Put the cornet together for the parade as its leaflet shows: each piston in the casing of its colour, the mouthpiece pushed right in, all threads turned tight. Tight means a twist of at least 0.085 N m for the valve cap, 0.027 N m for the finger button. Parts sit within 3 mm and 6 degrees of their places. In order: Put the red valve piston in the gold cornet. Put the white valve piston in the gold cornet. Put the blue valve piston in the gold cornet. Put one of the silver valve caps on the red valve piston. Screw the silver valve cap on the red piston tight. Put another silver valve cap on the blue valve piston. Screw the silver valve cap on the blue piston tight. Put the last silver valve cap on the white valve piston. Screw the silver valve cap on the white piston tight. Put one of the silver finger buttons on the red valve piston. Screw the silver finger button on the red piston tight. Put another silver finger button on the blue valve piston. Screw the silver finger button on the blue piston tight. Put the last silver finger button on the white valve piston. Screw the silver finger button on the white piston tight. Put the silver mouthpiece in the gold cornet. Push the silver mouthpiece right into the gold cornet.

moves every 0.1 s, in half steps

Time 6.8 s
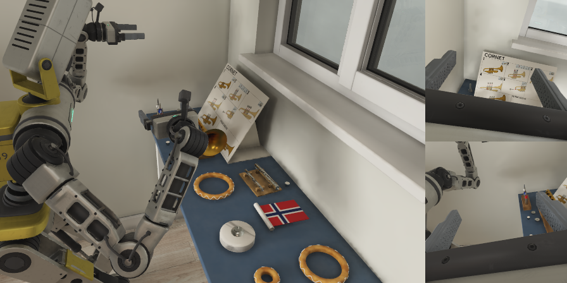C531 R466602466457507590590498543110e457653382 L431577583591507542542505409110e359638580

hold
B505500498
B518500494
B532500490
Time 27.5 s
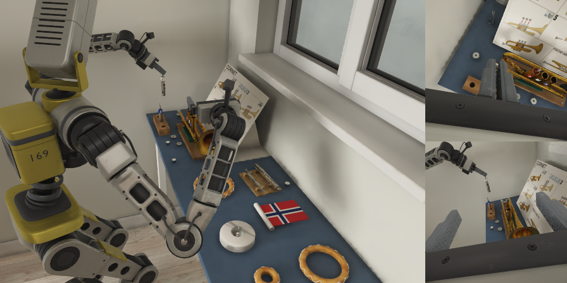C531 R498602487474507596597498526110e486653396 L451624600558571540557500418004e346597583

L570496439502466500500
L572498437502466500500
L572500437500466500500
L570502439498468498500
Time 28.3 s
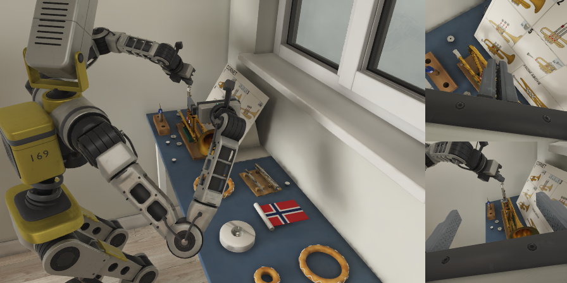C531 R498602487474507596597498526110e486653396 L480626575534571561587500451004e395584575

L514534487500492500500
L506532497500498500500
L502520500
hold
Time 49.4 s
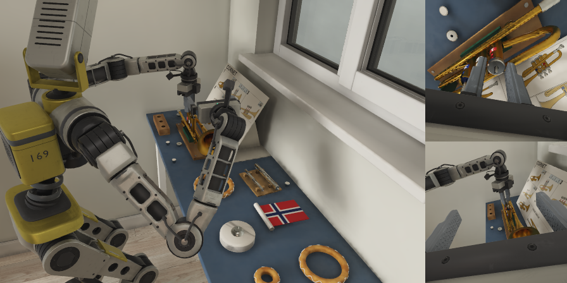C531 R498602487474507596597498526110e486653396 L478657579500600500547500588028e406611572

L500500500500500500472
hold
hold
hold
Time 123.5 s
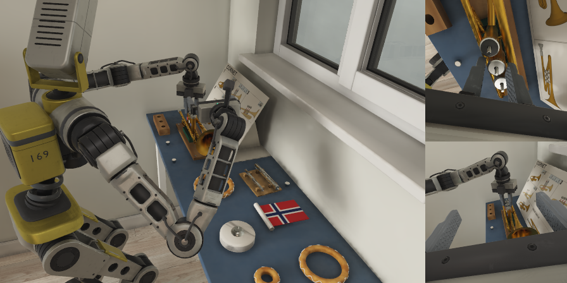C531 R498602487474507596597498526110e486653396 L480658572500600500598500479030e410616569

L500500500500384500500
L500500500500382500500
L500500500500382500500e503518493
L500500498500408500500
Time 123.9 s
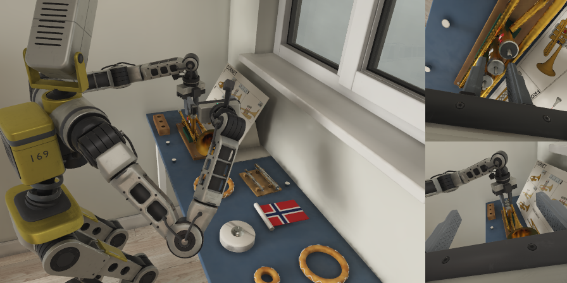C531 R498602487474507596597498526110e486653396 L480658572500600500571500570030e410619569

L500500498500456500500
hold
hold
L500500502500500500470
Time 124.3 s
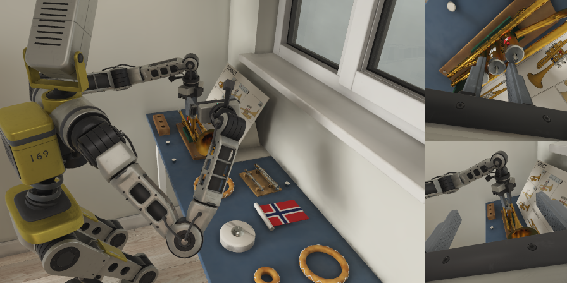C531 R498602487474507596597498526110e486653396 L480658572500600500556500583030e410620568

hold
L500500500
hold
L500500500500508500500
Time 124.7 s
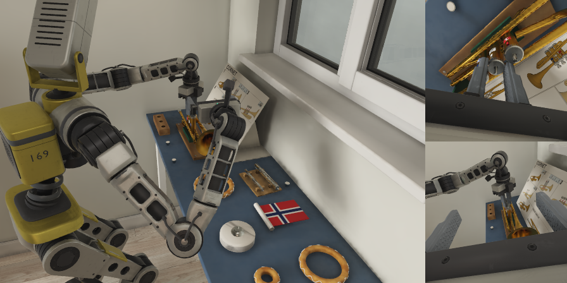C531 R498602487474507596597498526110e486653396 L480658572500600500557500582023e410620568

L500500500500550500500
L500500500500594500500
L500500500500614500500
L500500500500618500500
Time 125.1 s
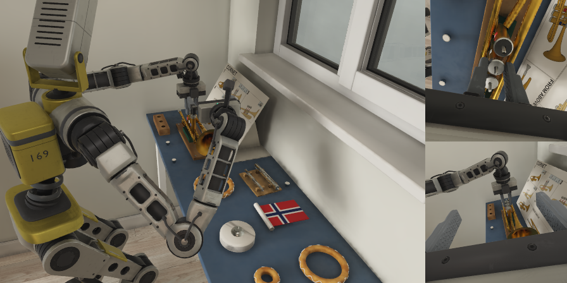C531 R498602487474507596597498526110e486653396 L480658572500600500596500527023e410618569

L500500500500618500500
L500500500500610500500
L500500500500568498500
L500500500500524498500
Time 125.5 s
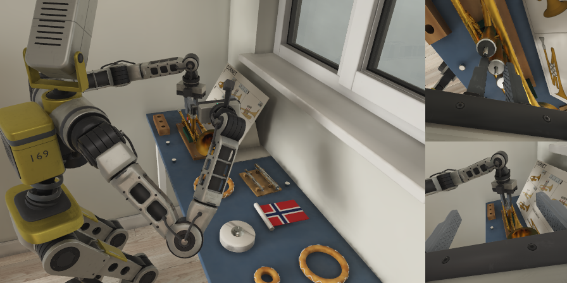C531 R498602487474507596597498526110e486653396 L480658572500600500594500465023e410616569

hold
hold
L500500500500500500510
L500500500500500500506
hold
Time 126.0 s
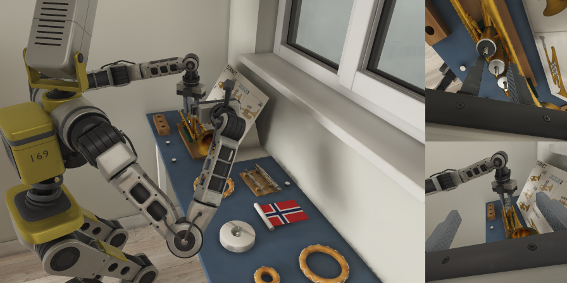C531 R498602487474507596597498526110e486653396 L480658572500600500593500464032e410616569

hold
L500500500500490500500
L500500500500450500500
L500500500500406500500
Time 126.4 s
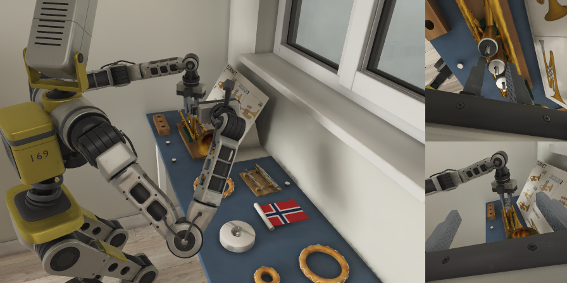C531 R498602487474507596597498526110e486653396 L480658572500600500598500480029e410616569

L500500500500386500500
L500502500500384500500
L500502500500382500500
L500500500500390500500
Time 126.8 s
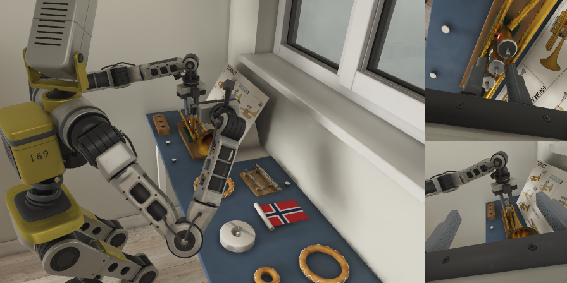C531 R498602487474507596597498526110e486653396 L480658572500600500578500562029e410618569

L502498500500432500500
L500500500500476500500
hold
hold
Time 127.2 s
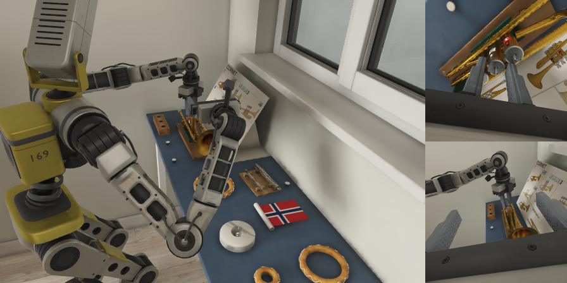C531 R498602487474507596597498526110e486653396 L480658572500600500556500583029e410619569

L500500500500500500470
hold
hold
hold
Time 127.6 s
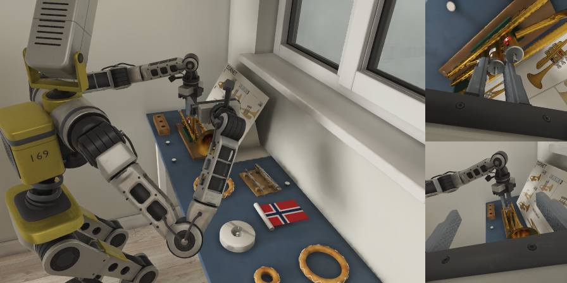C531 R498602487474507596597498526110e486653396 L480658572500600500556500583024e410619569

L500500500500510500500
L500500500500550500500
L500500500500594500500
L500500500500614500500
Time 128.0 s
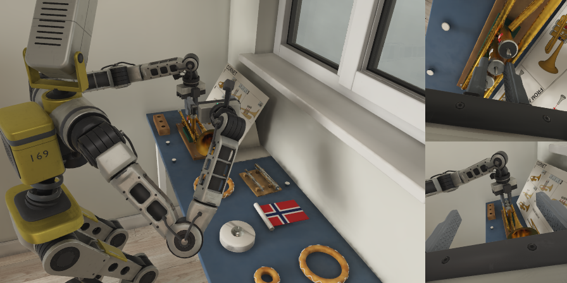C531 R498602487474507596597498526110e486653396 L480658572500600500588500548024e410618569

L500500500500616500500
L500500500500618500500
L500500500500610500500
L500500500500568498500
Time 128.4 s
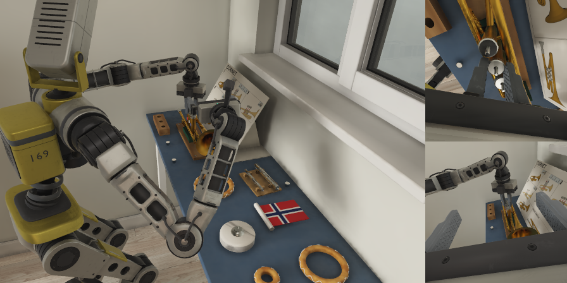C531 R498602487474507596597498526110e486653396 L480658572499600500595501469024e410616570

L500500500500524498500
hold
hold
L500500500500500500510
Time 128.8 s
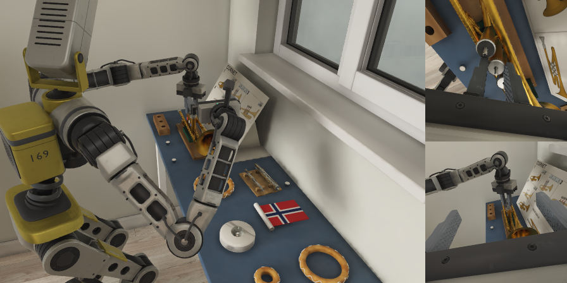C531 R498602487474507596597498526110e486653396 L480658572500600500593500464026e409615570

L500500500500500500506
L502500500500492498500
L502500500500450498500e502512498
L500500500500406500500
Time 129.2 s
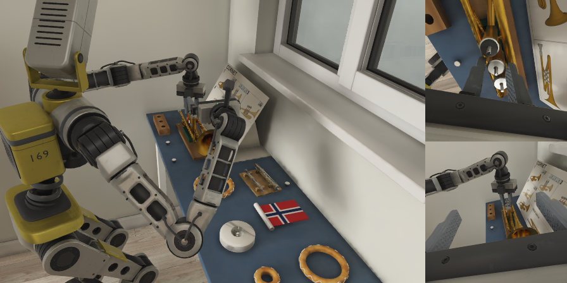C531 R498602487474507596597498526110e486653396 L480658572500600500598500480030e409616570

L500500500500386500500
L500500500500382500500
L500500500500382500500
L500500500500390500500
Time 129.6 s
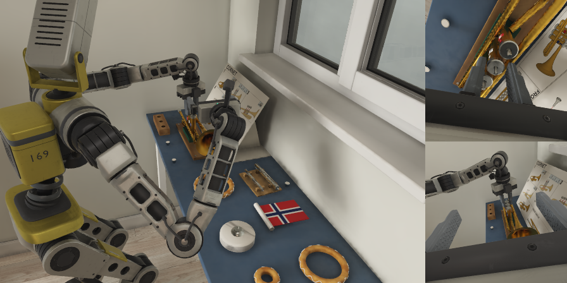C531 R498602487474507596597498526110e486653396 L480658572500600500571500570030e410618569

L500500498500432500500
L500502500500476500500
L500500500
hold
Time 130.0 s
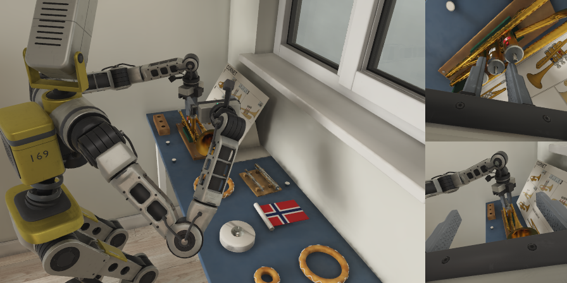C531 R498602487474507596597498526110e486653396 L480658572500600500556500583030e410619569

L500500500500502500470
hold
hold
hold
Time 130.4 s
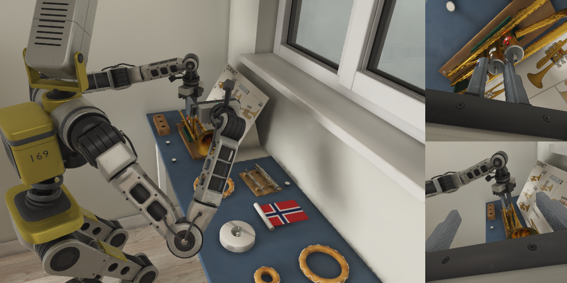C531 R498602487474507596597498526110e486653396 L480658572500600500556500583024e410619569

L500500500500508500500
L500500500500548500500
L500500500500594500500
L500500500500614500500
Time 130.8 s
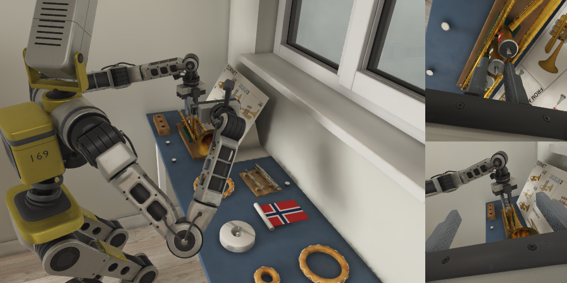C531 R498602487474507596597498526110e486653396 L480658572500600500588500548024e410618569

L500500500500616500500
L500500500500618500500
L500500500500610500500
L500500500500568500500
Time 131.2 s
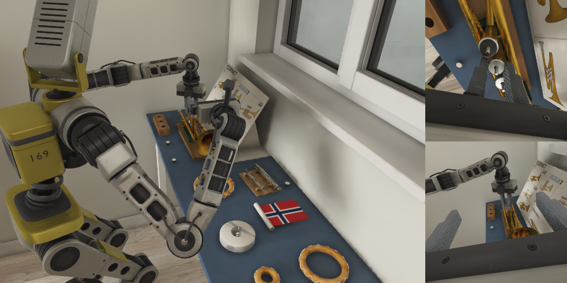C531 R498602487474507596597498526110e486653396 L480658572500600500595500469024e410616570

L500500500500524500500
hold
hold
L500500500500500498510
L500500500500500498506
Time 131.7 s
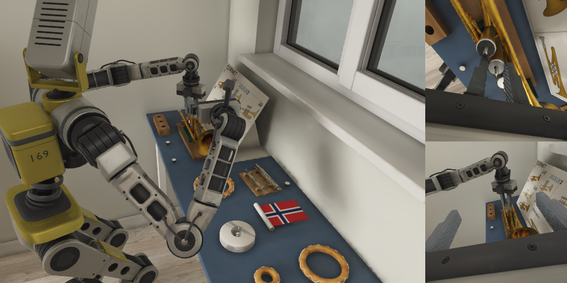C531 R498602487474507596597498526110e486653396 L480658572500600500593500465029e409616570

L500500500500500500500
hold
L500500500500492500500
L500500502500450500500
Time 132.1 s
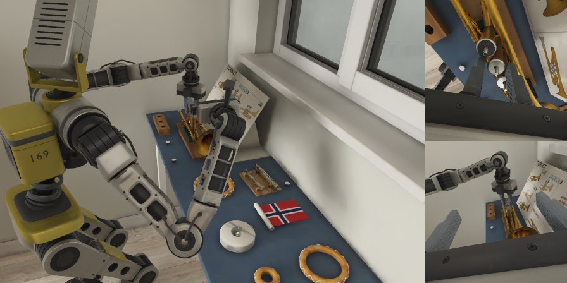C531 R498602487474507596597498526110e486653396 L480658572500600500594500467030e409616570

L500500502500406500500
L500500500500388500500
L500500498500384500500e503514495
L500500498500382500500
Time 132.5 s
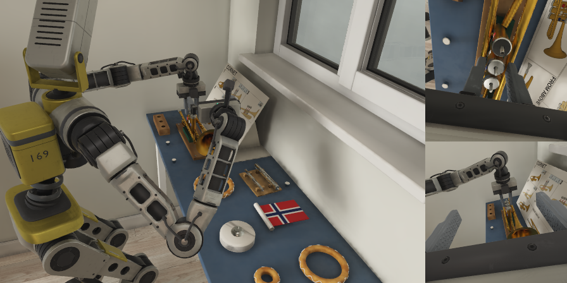C531 R498602487474507596597498526110e486653396 L480658572500600500590500543030e410618569

L500502500500390500500
L500500500500432500500
hold
hold
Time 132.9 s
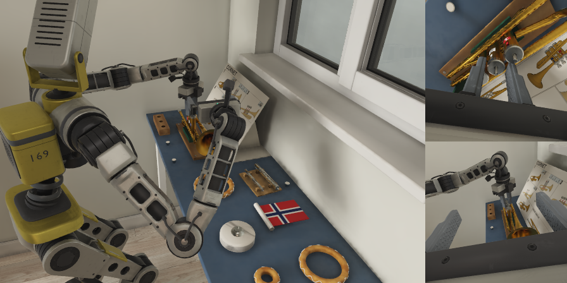C531 R498602487474507596597498526110e486653396 L480658572500600500557500582030e410619569

hold
L500500500500500500470
hold
hold
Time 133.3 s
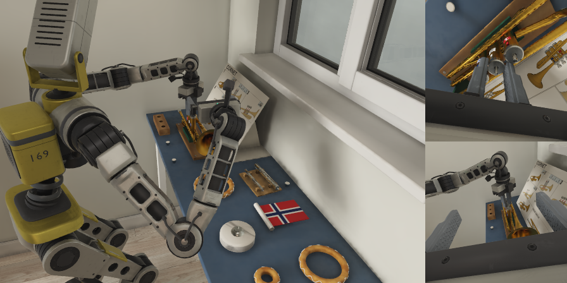C531 R498602487474507596597498526110e486653396 L480658572500600500557500582024e410619569

hold
L500500500500526500500
L500500500500574500500
L500500500500606500500
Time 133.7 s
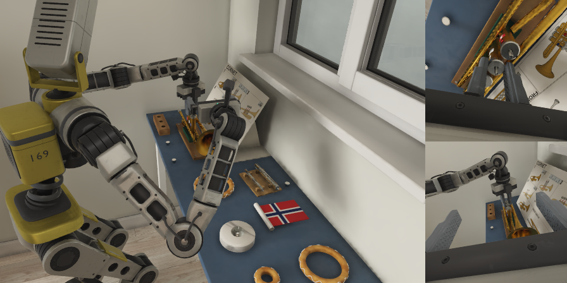C531 R498602487474507596597498526110e486653396 L480658572500600500582500557023e410618569

L500500500500616500500
L500500500500616500500
L500500500500616500500
L500500500500592500500
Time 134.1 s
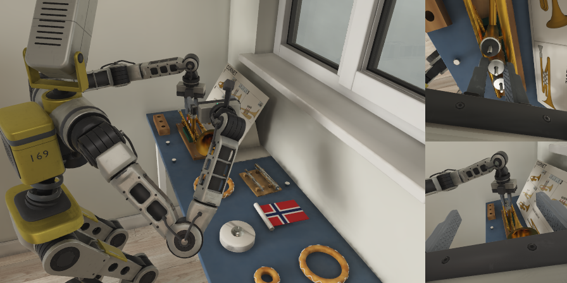C531 R498602487474507596597498526110e486653396 L480658572500600500597500475023e409616570

L500500500500544500500
hold
hold
L500500500500500500510
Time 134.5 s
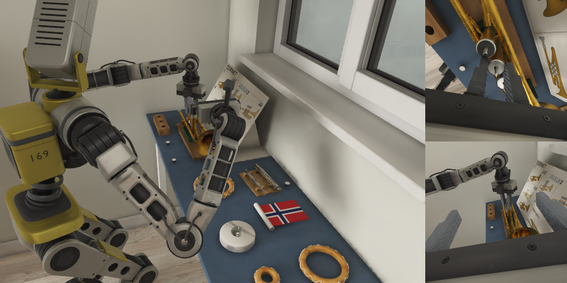C531 R498602487474507596597498526110e486653396 L480658572500600500594500465023e409616570

L500500500500500500506
hold
hold
L500500500500492498500
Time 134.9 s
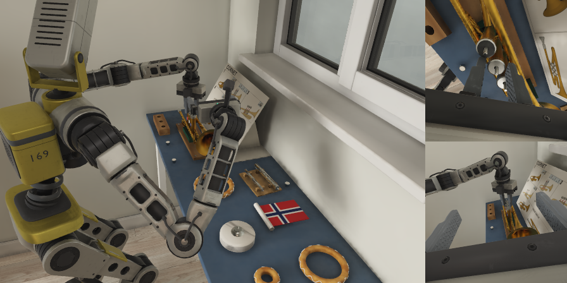C531 R498602487474507596597498526110e486653396 L480658572500600500594500465029e409616570

L500500500500452500500
L500500500500408500500
L502500500500386500500
L500500500500382500500e503512495
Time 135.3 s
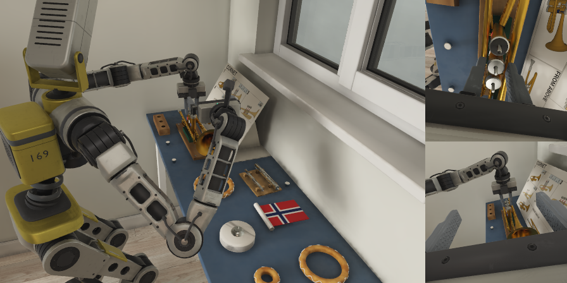C531 R498602487474507596597498526110e486653396 L480658572500600500595500533029e410617569

L500500500500382500500
L500500500500392500500
L500500500500432500500
hold
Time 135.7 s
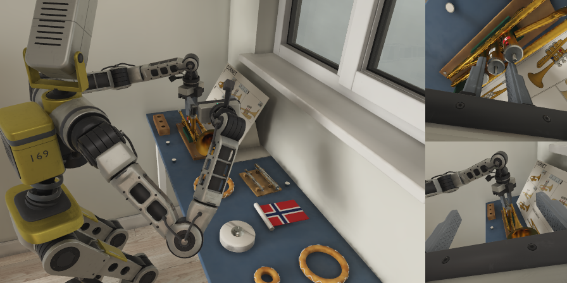C531 R498602487474507596597498526110e486653396 L480658572500600500558500582029e410619569

hold
hold
L500500500500500500470
hold
hold
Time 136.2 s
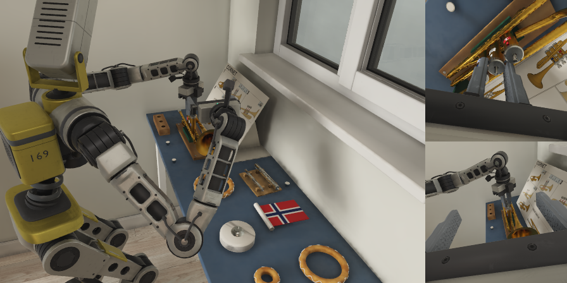C531 R498602487474507596597498526110e486653396 L480658572500600500557500582024e410619569

hold
L500500500500526500500
L500500500500574500500
L500500500500606500500
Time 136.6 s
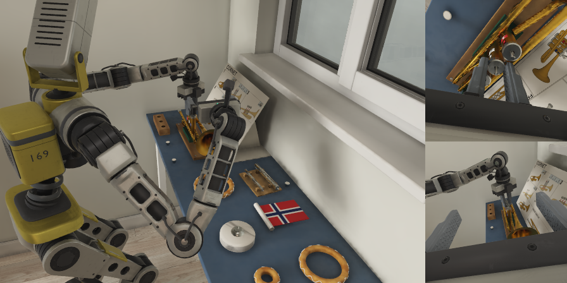C531 R498602487474507596597498526110e486653396 L480658572500600500576500565024e410618569

L500500500500616500500
L500500500500618500500
L500500500500618500500
L500500500500590500500
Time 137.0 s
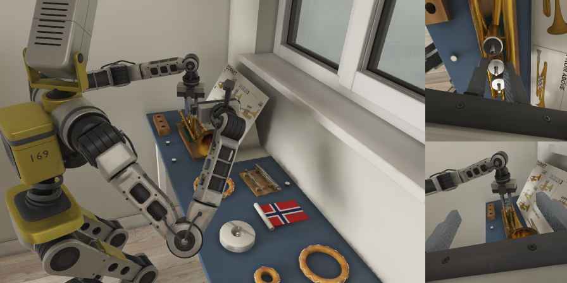C531 R498602487474507596597498526110e486653396 L480658572500600500599500483024e409616569

L500500500500542498500
L500500500500512498500
hold
hold
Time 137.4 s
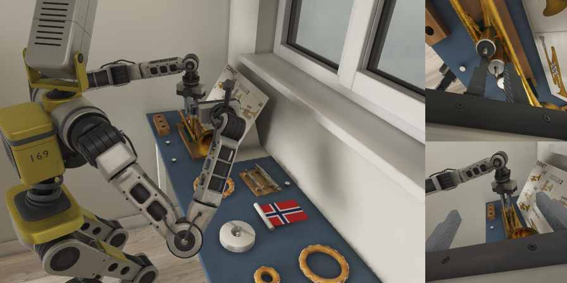C531 R498602487474507596597498526110e486653396 L480658572500600500593500464024e409616570

L500500500500498500510
L500500500500498500506
hold
hold
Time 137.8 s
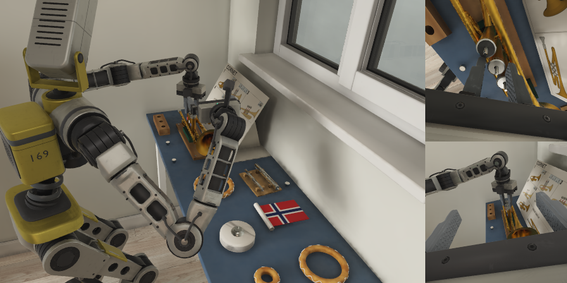C531 R498602487474507596597498526110e486653396 L480658572500600500594500465030e409616570

L500500500500474500500
L500500500500428500500
L502500500500394500500e503516493
L500500500500384498500
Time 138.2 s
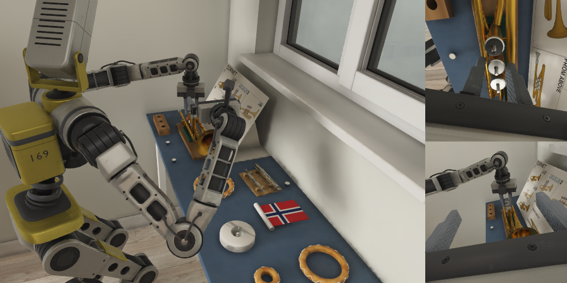C531 R498602487474507596597498526110e486653396 L480658572500600500599500511030e410617569

L500502500500382500500
L500500502500382500500
L500500500500410500500
L500500498500458500500
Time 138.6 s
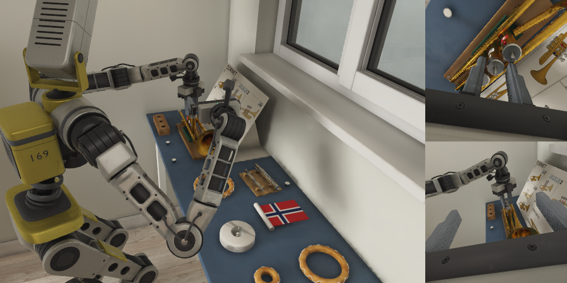C531 R498602487474507596597498526110e486653396 L480658572500600500561500580030e410619569

L500500498
hold
L500500500500500500500
hold
hold
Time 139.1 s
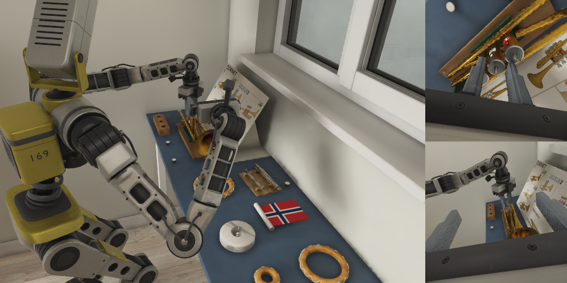C531 R498602487474507596597498526110e486653396 L480658572500600500557500582030e410619569

L500500500500500500470
hold
hold
hold
L500500500500526500500
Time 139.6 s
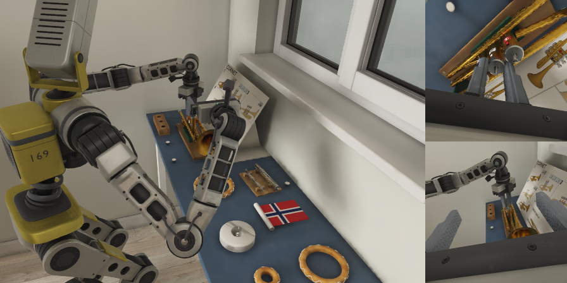C531 R498602487474507596597498526110e486653396 L480658572500600500557500582023e410619569

L500500500500574500500
L500500500500606500500
L500500500500616500500
L500500500500618500500
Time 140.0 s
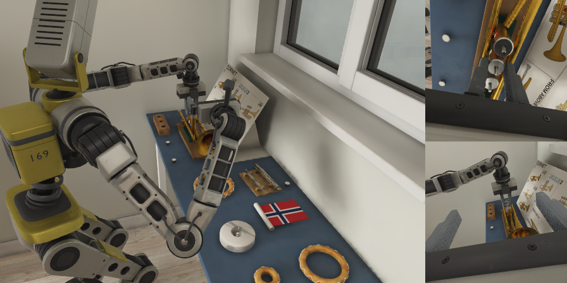C531 R498602487474507596597498526110e486653396 L480658572500600500593500538023e410618569

L500500502500618500500
L500500500500590500500
L500500500500546500500
hold
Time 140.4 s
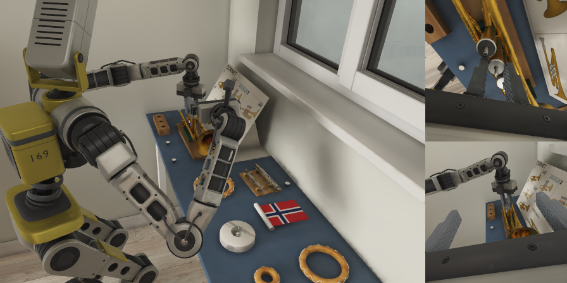C531 R498602487474507596597498526110e486653396 L480658572500600500594500465024e409616569

hold
L500500500500500498510
L500500500500500500506
L500500500500500500500
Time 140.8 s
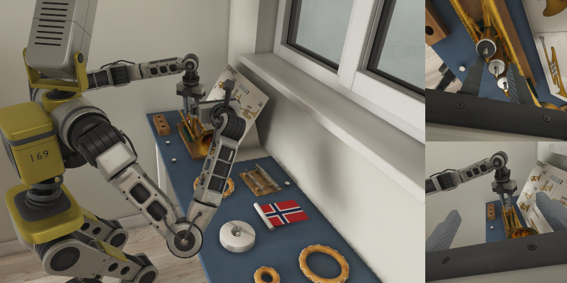C531 R498602487474507596597498526110e486653396 L480658572500600500593500464029e409616570

hold
hold
hold
L500500500500472500500
L500500500500450500500
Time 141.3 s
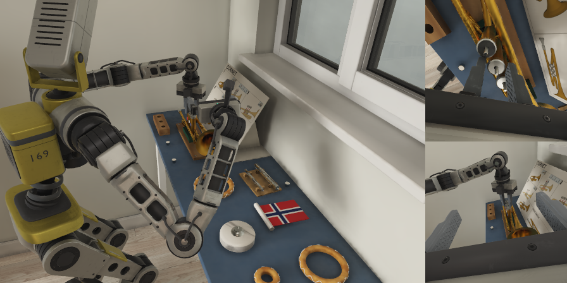C531 R498602487474507596597498526110e486653396 L480658572500600500596500472029e409616570

L500500500500464500500
hold
L500500500500498500500
hold
